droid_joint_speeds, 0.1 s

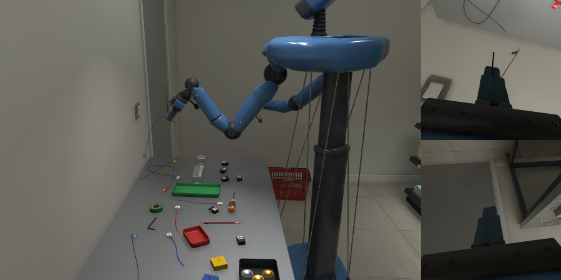R joints -13 43 45 32 -68 -63, 703 40 113, 22 55 -81, -93 36 0, 0. L joints 53 29 116 0 -111 8, 412 652 342, 34 45 -82, -86 50 -8, 0. Torso joints 770. Base. Camera -1394 1332 853, 85 -43 -32, -46 -89 -2

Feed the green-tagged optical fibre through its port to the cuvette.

[0.00, -0.01, 0.01, 0.00, 0.00, 0.00, 1.00, -0.43, -0.11, 0.17, 0.02, 0.02, -0.68, 1.00, 0.000, 0.000, 0.000, 0.00]
